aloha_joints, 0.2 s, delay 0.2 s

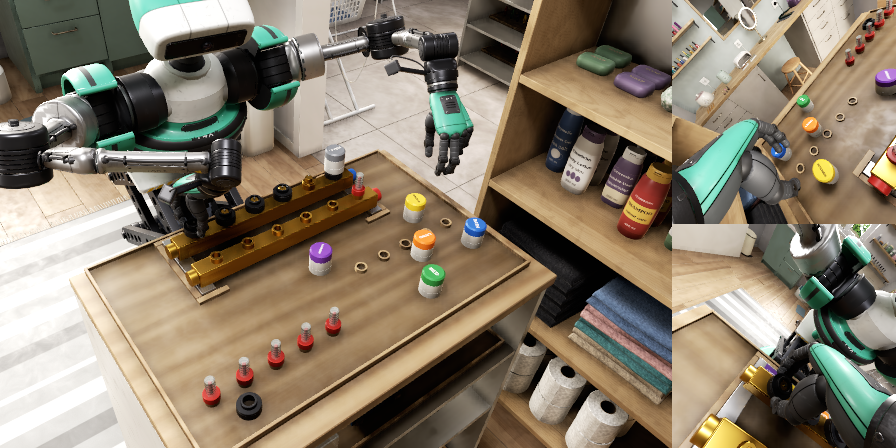R joints 132 41 -105 102 139 -111 -123, 404 -155 942, 1 0 -100, -99 -11 -1, 33, tips 15 24 124, 24 71 125, 6 72 125, -10 40 63, -21 40 57. L joints 135 70 -96 98 97 -73 11, 575 307 1023, 0 -1 -100, -94 33 0, 47, tips 15 -16 124, 24 -78 125, 6 -78 125, -10 -40 66, -21 -39 59. Torso joints 131. Base. Camera 1216 -487 1707, -57 49 -66, 60 80 6
[2.362, 1.223, -1.668, 1.717, 1.693, -1.281, 0.186, 0.49, 0.015, -0.016, 0.124, 0.024, -0.078, 0.125, 0.006, -0.078, 0.125, -0.010, -0.040, 0.066, -0.021, -0.039, 0.059, 2.305, 0.720, -1.831, 1.784, 2.428, -1.930, -2.147, 0.34, 0.015, 0.024, 0.124, 0.024, 0.071, 0.125, 0.006, 0.072, 0.125, -0.010, 0.040, 0.063, -0.021, 0.040, 0.057, 0.131, 0.000, 0.000, 0.000]

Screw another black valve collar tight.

[2.366, 1.223, -1.665, 1.716, 1.694, -1.286, 0.187, 0.50, 0.016, -0.015, 0.124, 0.024, -0.079, 0.125, 0.006, -0.078, 0.125, -0.010, -0.040, 0.066, -0.021, -0.039, 0.060, 2.385, 0.965, -1.909, 1.886, 2.526, -1.576, -1.570, 0.18, 0.016, 0.040, 0.120, 0.023, 0.063, 0.123, 0.006, 0.063, 0.122, -0.010, 0.040, 0.059, -0.021, 0.040, 0.054, 0.130, 0.000, 0.000, 0.000]
